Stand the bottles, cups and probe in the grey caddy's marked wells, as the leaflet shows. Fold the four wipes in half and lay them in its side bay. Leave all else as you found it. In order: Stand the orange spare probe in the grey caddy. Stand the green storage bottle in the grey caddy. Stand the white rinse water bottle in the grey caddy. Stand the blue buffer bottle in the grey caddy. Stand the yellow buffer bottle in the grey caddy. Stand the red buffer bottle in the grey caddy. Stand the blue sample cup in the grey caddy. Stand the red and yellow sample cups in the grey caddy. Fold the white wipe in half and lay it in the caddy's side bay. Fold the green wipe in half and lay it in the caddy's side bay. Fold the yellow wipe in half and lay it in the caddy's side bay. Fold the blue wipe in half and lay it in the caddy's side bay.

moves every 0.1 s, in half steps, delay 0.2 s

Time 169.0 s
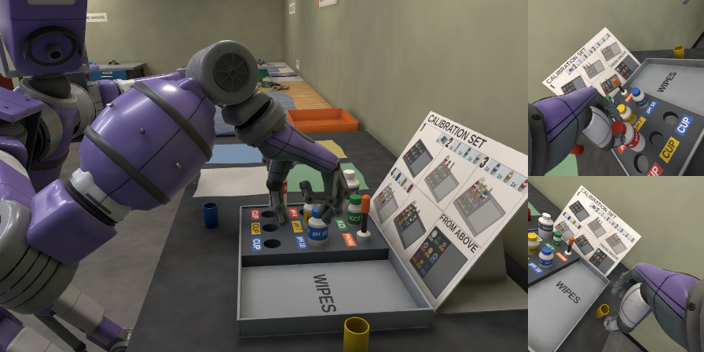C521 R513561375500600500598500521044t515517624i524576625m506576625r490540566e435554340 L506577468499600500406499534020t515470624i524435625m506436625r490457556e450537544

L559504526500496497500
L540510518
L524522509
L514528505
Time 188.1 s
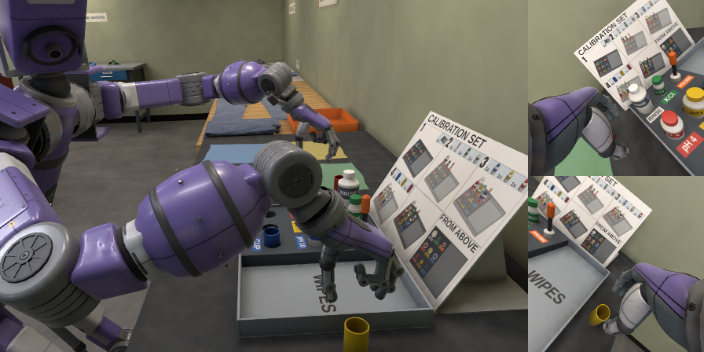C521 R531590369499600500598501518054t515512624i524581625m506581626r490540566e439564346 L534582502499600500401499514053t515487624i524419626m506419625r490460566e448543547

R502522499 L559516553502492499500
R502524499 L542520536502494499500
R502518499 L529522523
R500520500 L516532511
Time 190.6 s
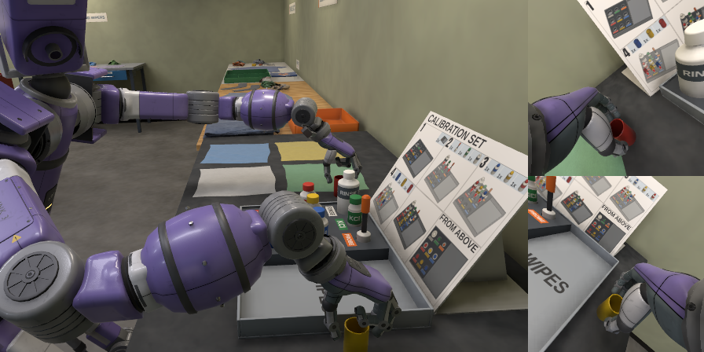C521 R532606369499600500598501518045t515517624i524577625m506577625r490540566e437571347 L553606520500600500400500505045t515483625i524423626m506423625r490460566e456554534

Rt500503500i500496500m500495500 Lt500496500i500506500m500505500
Rt500503500i500496500m500496500 Lt500496500i500506500m500505500
Rt500504500i500496500m500496500 Lt500496500i500506500m500505500
Rt500504500i500496500m500496500 Lt499500500i500506500m500505500
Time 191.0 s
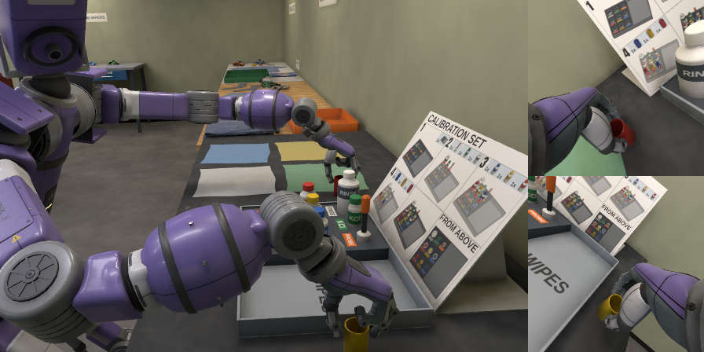C521 R532606369499600500598501518037t515520624i524573625m506572625r490540566e437571347 L553606520500600500400500505035t515479625i524429626m506428625r490460566e456554534

Rt500504500i500496500m500496500 Lt500497499i500502499m500501499
Rt500499500i500499500m500501500 Lt501491498i499503499m500502499r500500499
Rt500505499i499499500m500499499 Lt502485497i499504498m500503498r500500497
Rt501510498i499497500m500496499r500501498 Lt501485497i499507498m500505498
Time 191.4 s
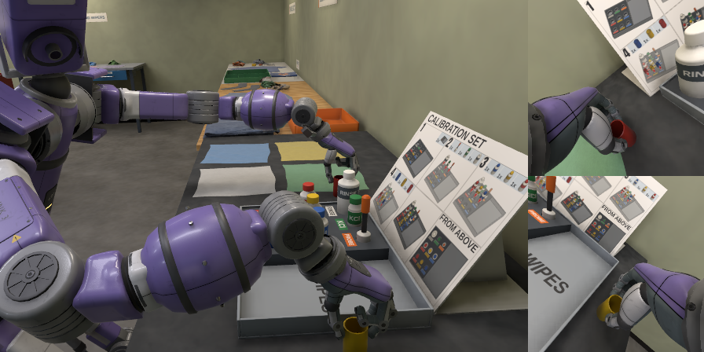C521 R532606369499600500598500518031t515523625i524568625m506569625r490540566e437571347 L553606520500600500400500505031t515479625i524433626m506432625r490460566e456554534

Rt501512497i499496499m500495498r500500497 Li499508498m500506498r500500497
Rt501508499m500496499 Lr500500497
Rt500508499i499495499m500494499r500500497
Rr500500497 Lt502487497r500500497
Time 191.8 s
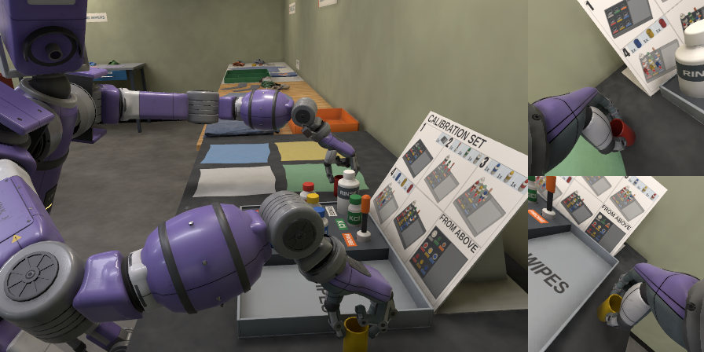C521 R532606369499600500598501518030t515525624i524569626m506569625r490540564e437571347 L553606520500600500400500505029t515476624i524433625m506432625r490460563e456554534

hold
Rt501510498i500496499r500501497 Lr500499497
R500496500
R500488500
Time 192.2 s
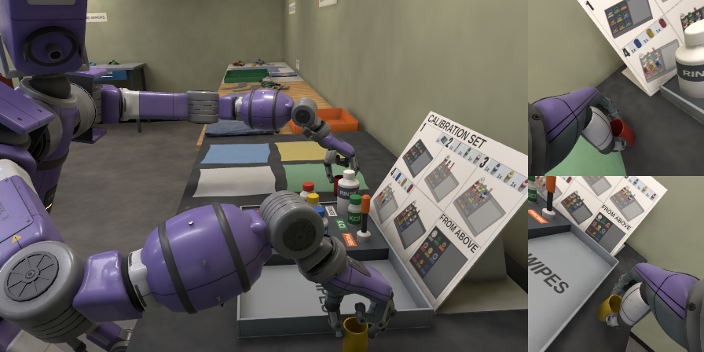C521 R532606369499600500598501518029t515524625i523568625m506568626r490540560e437571347 L553606520500600500400500505029t515476624i524433625m506432625r490460559e456554534

R500472500r500501498 Lr500499498
R500454500t500511498i499495499m500495498r500501498
R500442500
R498438501m500494498r500501499
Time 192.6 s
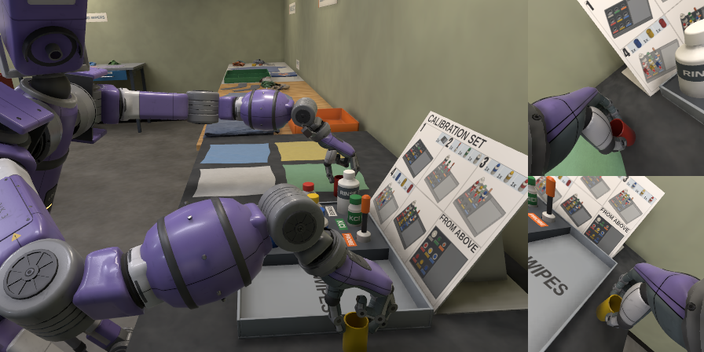C521 R531603369499600500598501518029t515524625i524568625m506568626r490542557e437570347 L553606520500600500400500505029t515476624i524433625m506432625r490458557e456554534

R494440509t501511497e506472495
R487446519
R477460537500498500500t501512497
R467474559500496500500
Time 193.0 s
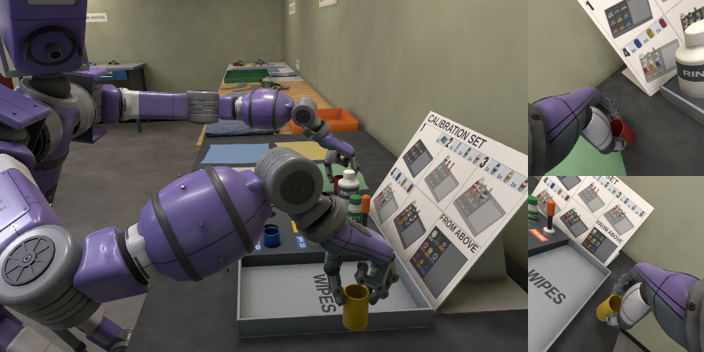C521 R531590370500600500598500518029t515524624i524568625m507569625r490543556e439565346 L553606520500600500400500505029t515476624i524433625m506432625r490458556e456554534

R457490576500494500500
R451498586500492500500t501513497i499494498m499493497
R449500590501492502500
R446500595501492502500
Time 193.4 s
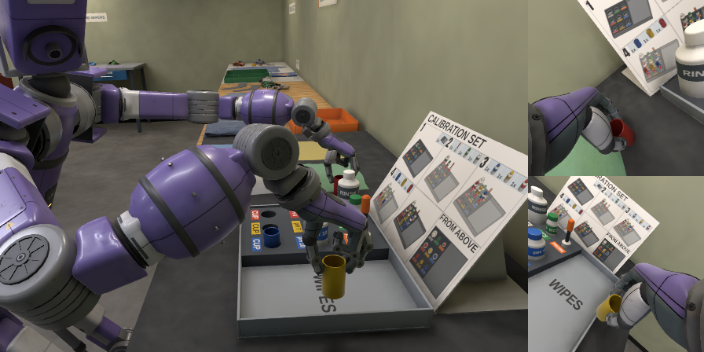C521 R523586383500600500598500521029t515524624i524568625m507569625r490543556e438564345 L553606520500600500400500505029t515476624i524433625m506432625r490458556e456553533

R446500592501494502500m500494498
R447500594501494502500
R453500594500492500500
R458500598500492500500e531512535
